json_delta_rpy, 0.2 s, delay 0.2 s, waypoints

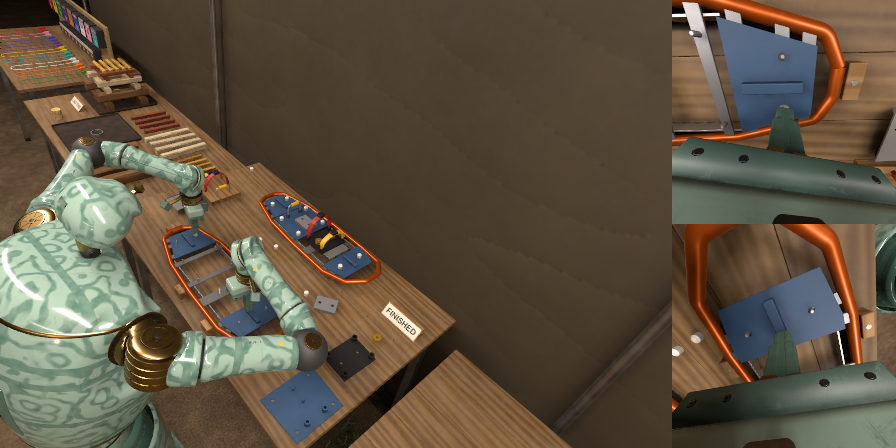R 428 -140 878, 0 0 -100, -96 27 0, 0. L 512 233 880, 0 0 -100, 37 93 0, 0. Base. Camera -77 -744 1829, 64 45 -62, 65 -75 12

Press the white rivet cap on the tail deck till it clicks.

{"right": {"position": {"x": 0.5, "y": -0.3, "z": -3.8}, "rotation": {"roll": 0.1, "pitch": 0.0, "yaw": -0.1}}, "left": {"position": {"x": 0.4, "y": -0.4, "z": -15.6}, "rotation": {"roll": 0.5, "pitch": 0.3, "yaw": 0.0}}, "base": {"forward": -0.2, "left": -0.4, "turn_left": 0.0}}
